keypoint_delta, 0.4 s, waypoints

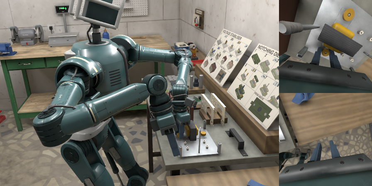R 88 472 681, 28 94 -20, 0 -21 -98, 27. L 153 644 1047, 0 100 0, 34 0 -94, 28. Base. Camera 1524, -2 38 92, 100 4 0

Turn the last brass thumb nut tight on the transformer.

R500500500 L500501500497501510502501488 B500500500
